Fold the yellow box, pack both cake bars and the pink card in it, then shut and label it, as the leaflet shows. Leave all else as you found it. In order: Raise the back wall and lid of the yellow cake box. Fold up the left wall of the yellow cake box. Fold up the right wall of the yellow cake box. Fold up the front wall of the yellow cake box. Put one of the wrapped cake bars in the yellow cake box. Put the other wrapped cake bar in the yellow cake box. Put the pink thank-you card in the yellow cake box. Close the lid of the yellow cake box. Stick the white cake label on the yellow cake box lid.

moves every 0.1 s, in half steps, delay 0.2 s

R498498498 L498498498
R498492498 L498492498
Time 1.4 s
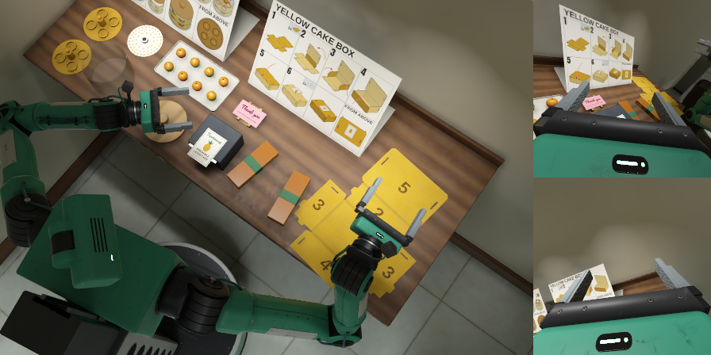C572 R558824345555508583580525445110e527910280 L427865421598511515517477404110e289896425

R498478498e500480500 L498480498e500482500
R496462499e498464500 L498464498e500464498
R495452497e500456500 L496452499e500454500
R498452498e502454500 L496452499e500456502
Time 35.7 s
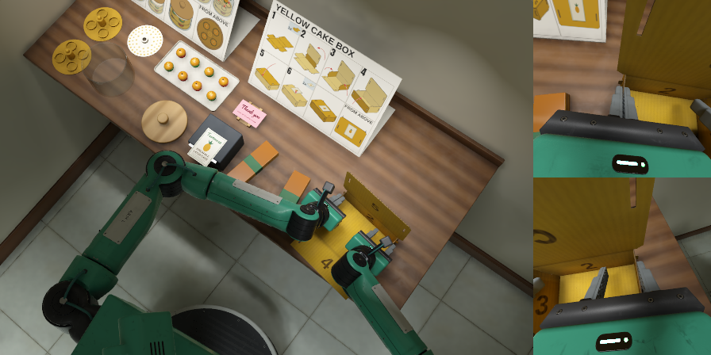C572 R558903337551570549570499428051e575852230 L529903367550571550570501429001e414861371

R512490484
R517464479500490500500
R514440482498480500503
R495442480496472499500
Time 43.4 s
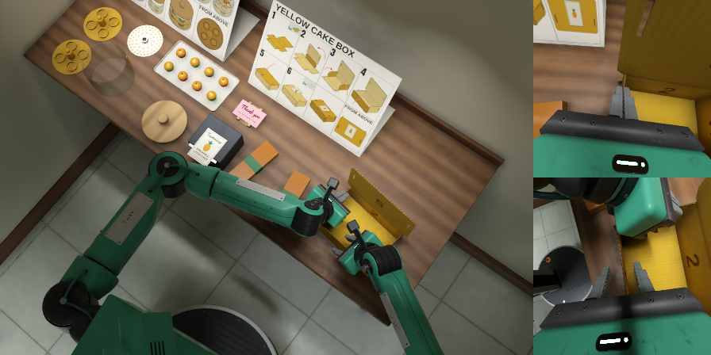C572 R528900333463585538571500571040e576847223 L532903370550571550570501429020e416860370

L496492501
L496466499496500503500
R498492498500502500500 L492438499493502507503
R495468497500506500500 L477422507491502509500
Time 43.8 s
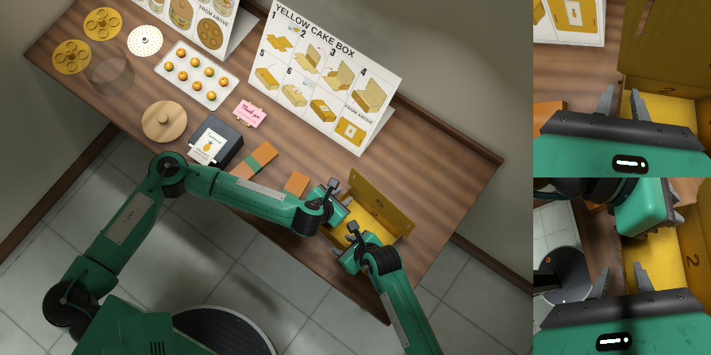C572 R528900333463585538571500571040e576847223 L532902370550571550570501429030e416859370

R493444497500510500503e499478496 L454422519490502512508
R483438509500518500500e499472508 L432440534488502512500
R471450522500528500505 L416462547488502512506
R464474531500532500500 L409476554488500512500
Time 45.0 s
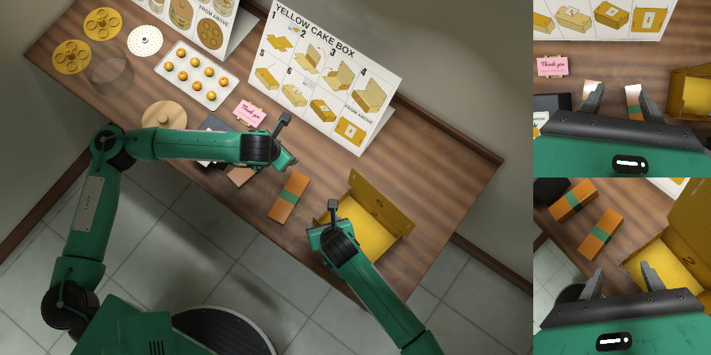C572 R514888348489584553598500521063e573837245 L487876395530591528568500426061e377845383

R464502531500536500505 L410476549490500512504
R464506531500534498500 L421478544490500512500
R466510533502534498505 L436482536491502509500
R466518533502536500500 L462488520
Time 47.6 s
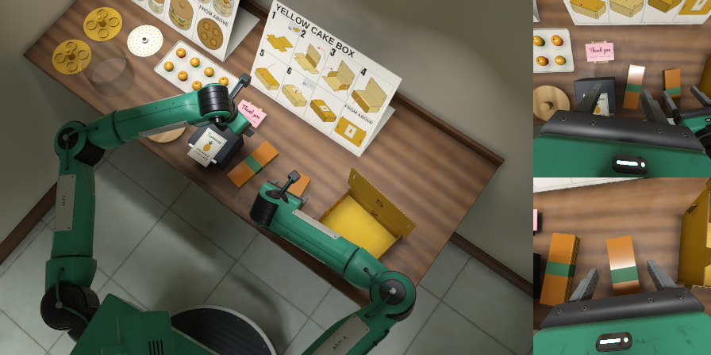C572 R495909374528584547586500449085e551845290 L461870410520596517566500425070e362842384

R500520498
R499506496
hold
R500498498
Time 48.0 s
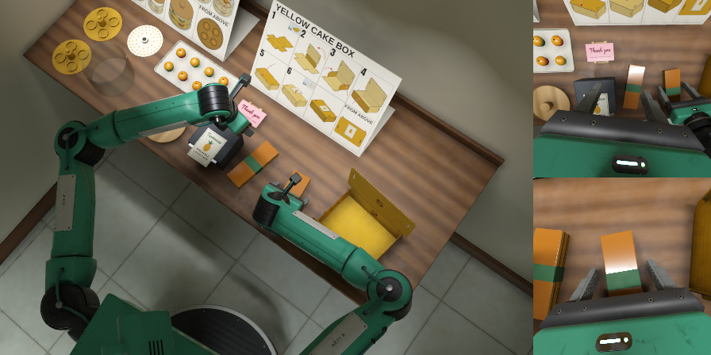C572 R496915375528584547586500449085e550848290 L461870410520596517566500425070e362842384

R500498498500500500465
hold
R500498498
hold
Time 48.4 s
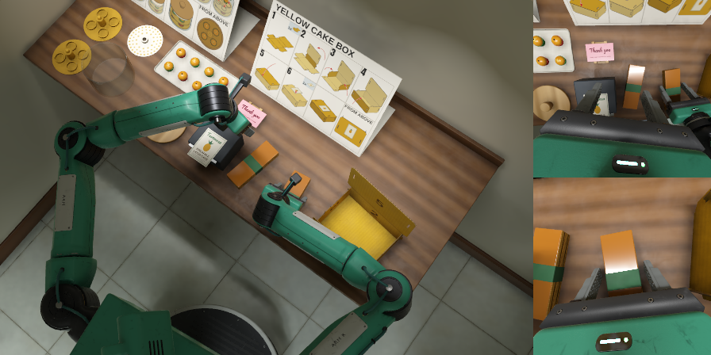C572 R496915374528584547586500449055e550848290 L461870410520596517566500425070e362842384

R500494498500498500500 L501502496
R502476498500490500495 L504520487
R503454495500478500500 L509544476
R505438495500470500500 L514564470
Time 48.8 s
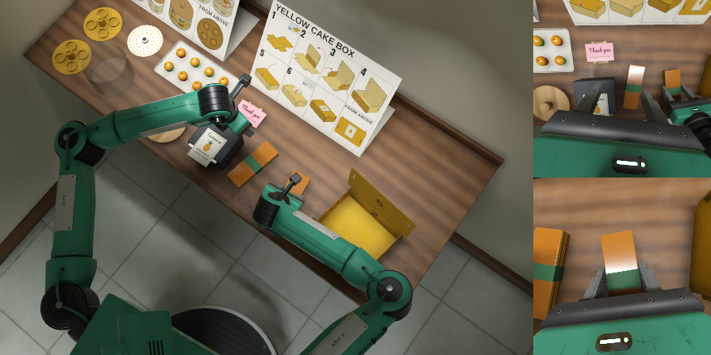C572 R496912375525584548589500454055e551847290 L462873409520596517566500425070e362843384

R505428495502466500500 L515576465
R507428493500464500500e528460459 L517580463
R511434490500462500500e528464457 L515578465e510532501
R518446485502464500500e533480449 L514566470
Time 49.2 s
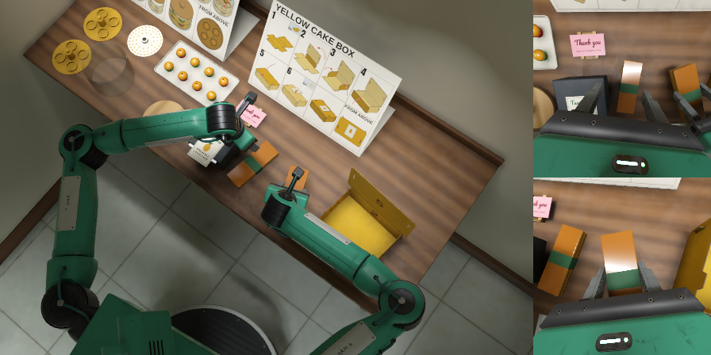C572 R497897373512584553598499479055e557839282 L466890402520596517566500425070e363850384

R529460478502464502500e536490440 L510552474
R540476470500464502500 L506530485
R549486465500464500500
R555490462500464500500
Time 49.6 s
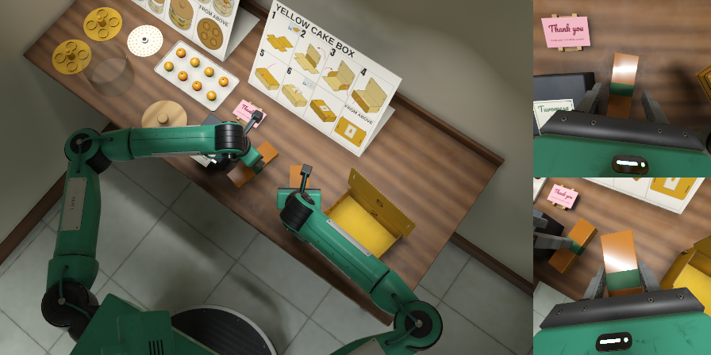C572 R503891369499584555600500503055e564835269 L468900398520596517566500425070e364855384

R557494459500462500500
R557496459500462500500
R557496459500464500500
R555494462500464500500e517510439
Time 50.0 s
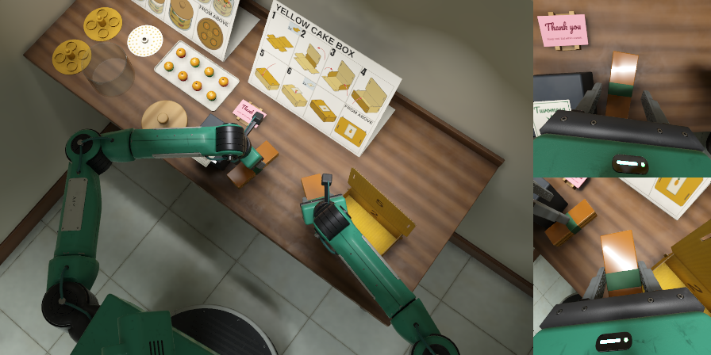C572 R516890361483584552595500531055e571838251 L468900398520596517566500425070e364855384

R555494460500464500500 L498498498
R557496459500464500500
R555498460500464500500
R549496465502466498500
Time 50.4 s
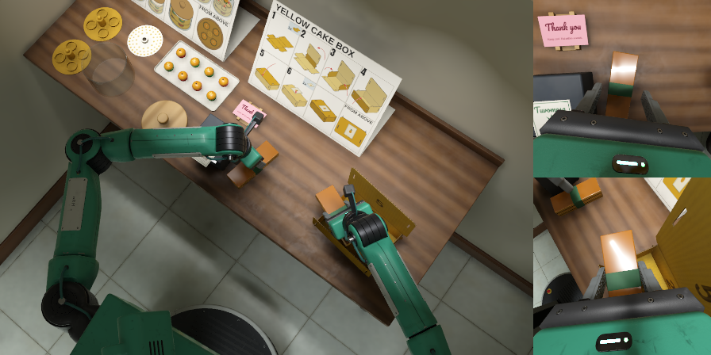C572 R528889352470584545583500555055e574841239 L468900398520596517566500425070e364855384

R540496470502472498500
R521496481500484500500 L498498498
R505496493
hold
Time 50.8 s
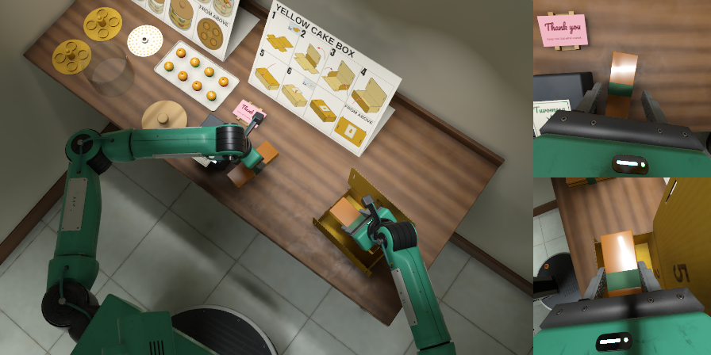C572 R537889346461584539571500570055e575844232 L468900398520596517566500425070e364855384

hold
hold
hold
hold
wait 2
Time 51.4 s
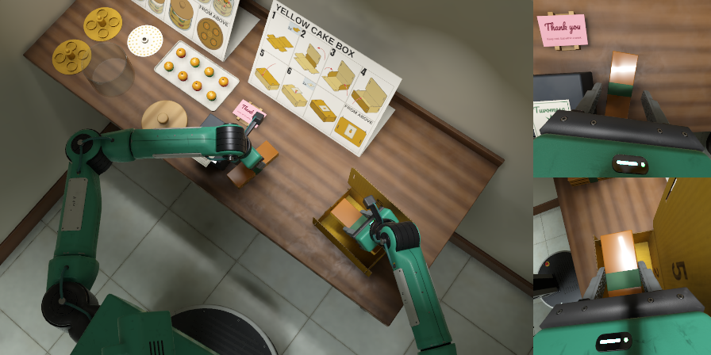C572 R537889346461584539571500570055e575844232 L468900398520596517566500425070e364855384

R501522504 L503516504500498500500
R503546508 L505536507500496502500
R503562506e500518512 L505548507
R500568500500502498500 L503548504500498500500
R498568498 L498544502
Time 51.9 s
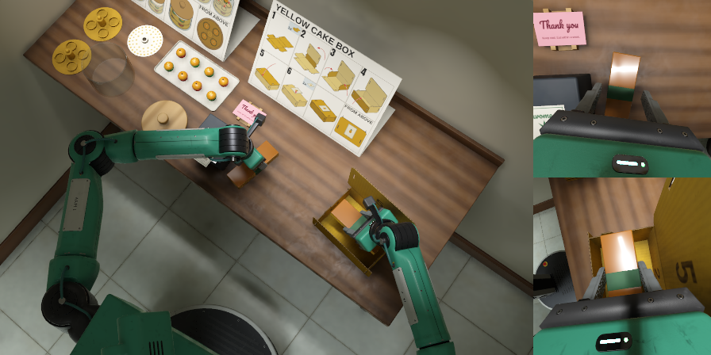C572 R538898347461584538571500571055e575846234 L469907399519597517567500426070e366858383

R498562498 L498536500
R498550498 L498520498
R498534498 L498506498
R498514498
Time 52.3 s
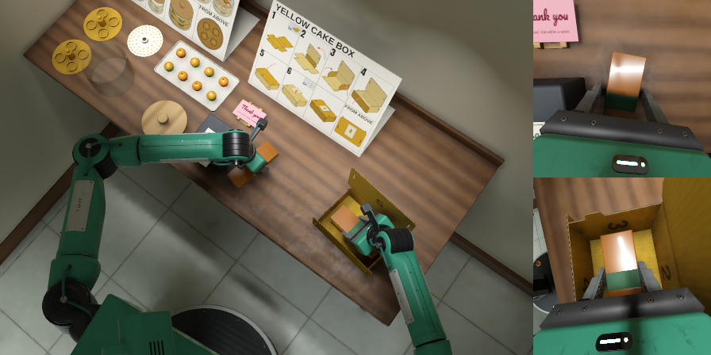C572 R538912347462584539571500570055e575851235 L469915399518597518568500427070e366862383

R498502498
hold
R498498498500500500515 L498498498500500500480
hold
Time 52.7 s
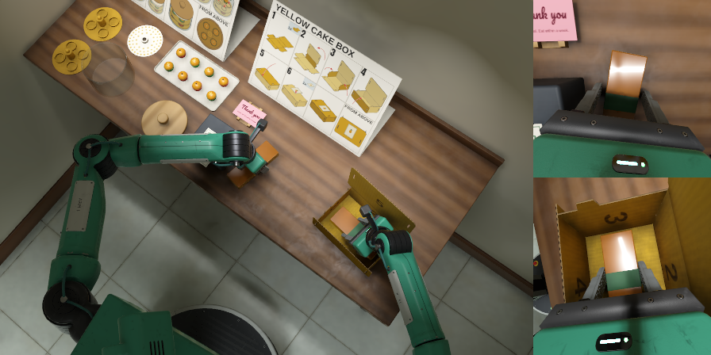C572 R538915347462584539571500570055e575852235 L469915399519597518568500427070e366862383

hold
hold
R498482498
R498454498 L498498498500500500495
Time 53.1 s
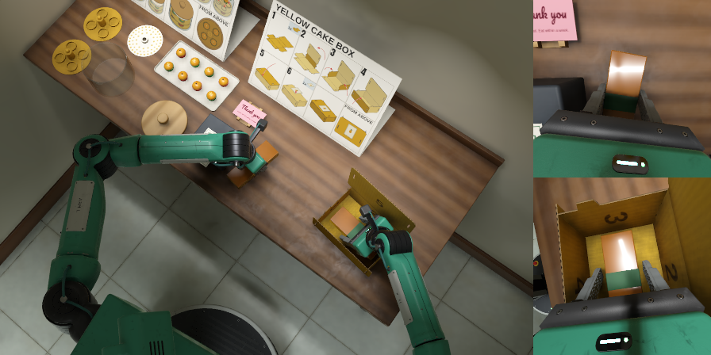C572 R538914347462584539571500570070e575852235 L469915399518597518568500427055e366862383

R495428497 L501484496500506500500
R495410495e502466498 L507460493500516500500
R500406486500500502495e502464488 L512434488500524500500e506486501
R510406472502498502500 L514420486500532500500e513464504
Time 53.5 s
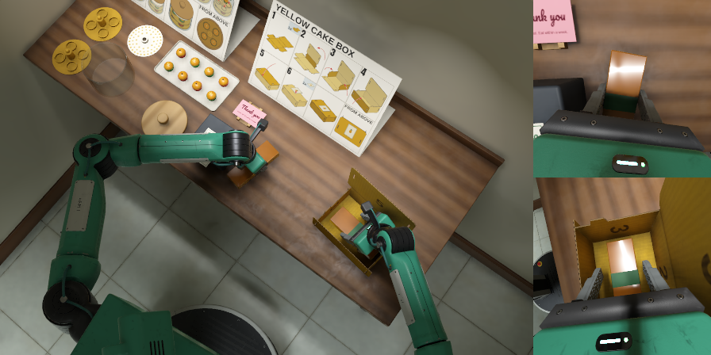C572 R537898346462584539572500570069e575847233 L470909399520597516562501421055e366860383

R524420454505498503490 L521422481500536500500
R537440438507500507500 L530430473500536500500
R551456432507500509490 L543450463498534500500
R559464433507500509500 L552468456500534500500
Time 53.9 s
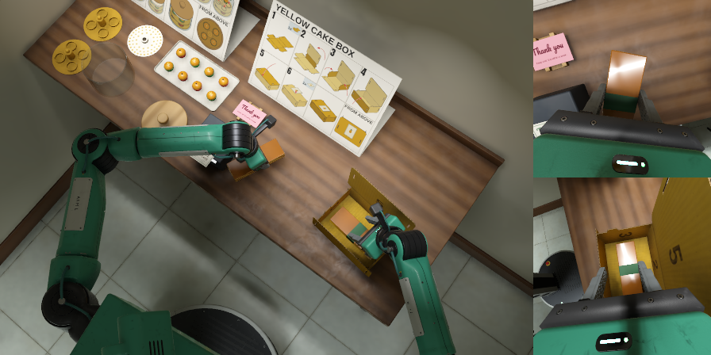C572 R543884338460582542571499570054e576843222 L475895395523597511542500409055e370853384

R566466442507500509489 L560482453500536498500
R574466451509500507500 L565490446500536498500
R578466468509500507487e494496473 L567496446500534500500
R582462492509500509500 L567496444500534500500
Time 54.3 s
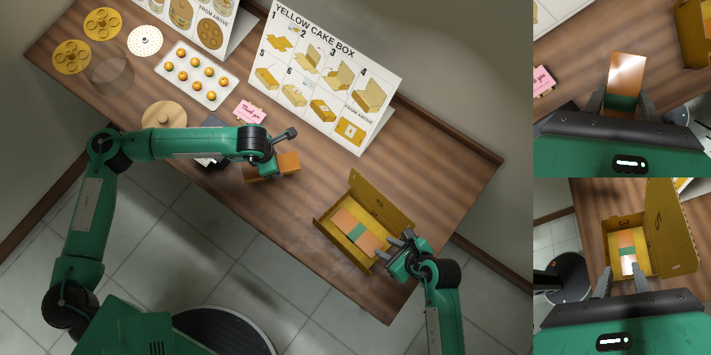C572 R560876324454575547571499570023e574845206 L490891383525597503513500401055e382851382

R580462521510500511489 L567496444500534498500
R573466546510500511500 L569496444500536498500
R563468556509500509491 L567498444500536500500
R550472553507500507500 L567496444500536500500
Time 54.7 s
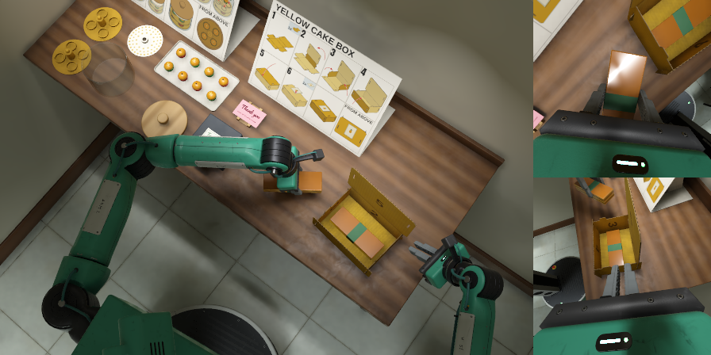C572 R577868329448568552571500570000e575844211 L506891371525597496486500401055e398851379

R531480536505500503500 L567496444500534498500
R512488516 L566494442500534498500
L564494442500534498500
L566494442500536500500
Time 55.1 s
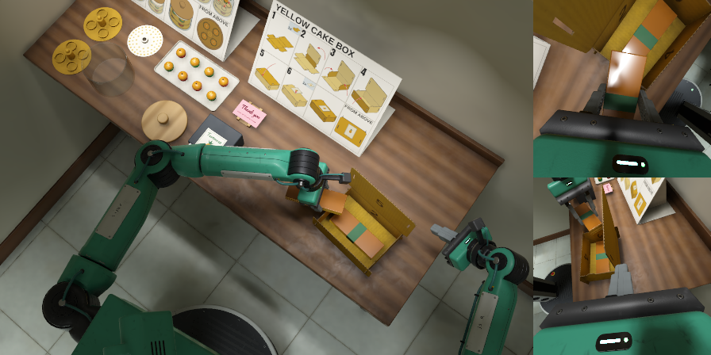C572 R584866335446565554571501570000e576844221 L519891360523597490464499407055e414851372

R496498499 L565496444500536500500
L565496446502534498500
L561494449502532498500
L552494454500528498500
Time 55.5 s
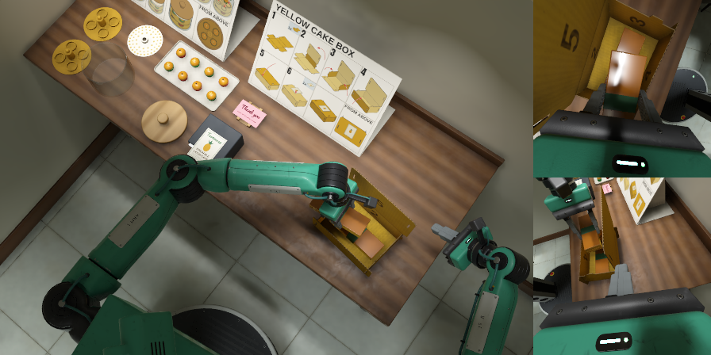C572 R584866335446565554571500570000e576844221 L536891346520597484437499422055e431850360

R496496499502500500500 L534496469500518498500
L512498486500508500500
hold
hold
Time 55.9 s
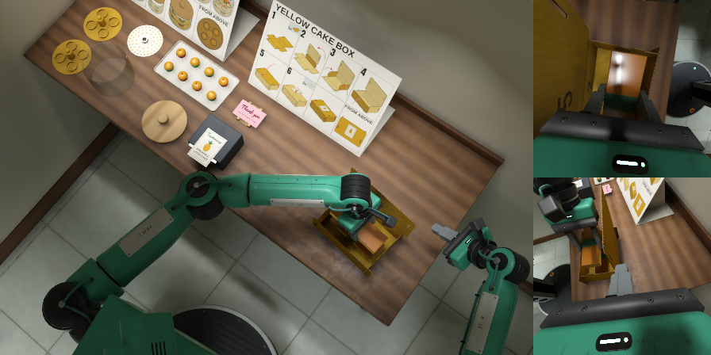C572 R583865335446564555571500570000e576844221 L543890341518597481429499430055e440848351

hold
L498496498
L498500498
R498498498 L500520502502500498500
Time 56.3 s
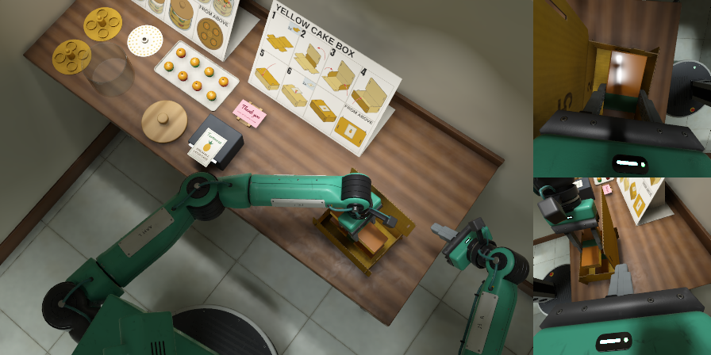C572 R583865336446564555571500570000e576844221 L543890341517597481429499430055e440848351

L503546504
L501560504
L498564500
L498552498
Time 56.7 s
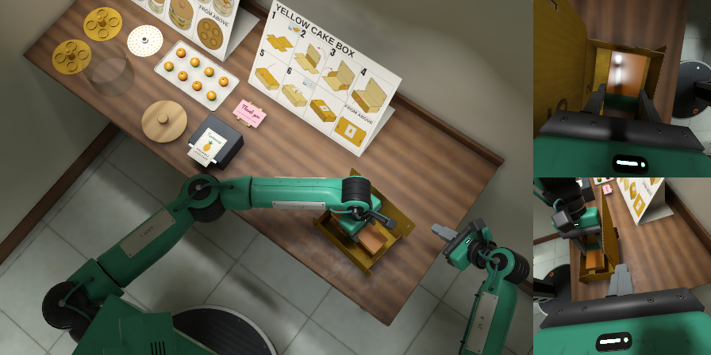C572 R584866335446564555571500570000e576844220 L544901341518597482429500430055e440853351

L496536499
L496514499
L496502499500500500515
L498498498
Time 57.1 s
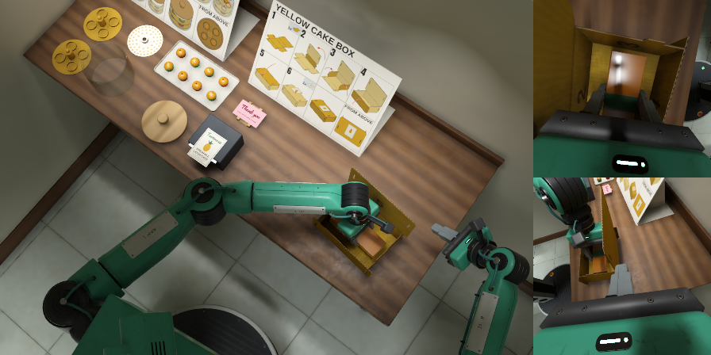C572 R583865335446564555571500570000e576844220 L544908341518597482429500430055e440857351

hold
hold
L496492501
L496466499500496498500
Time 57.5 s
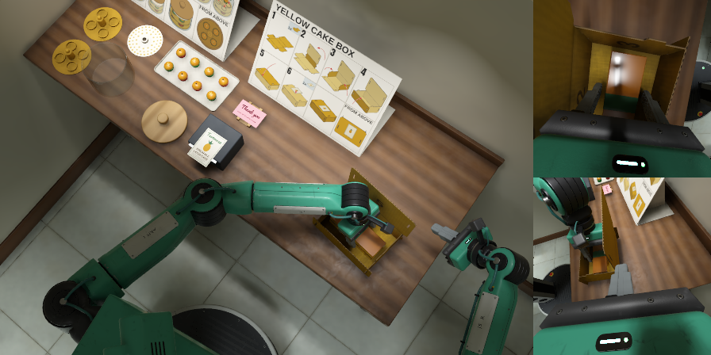C572 R584865335446564555571500570000e576844220 L544908341518597482429500430070e440857350

L494436499500492498500
L486412502500486498500
L475408510500480498504
L453438527502472498500
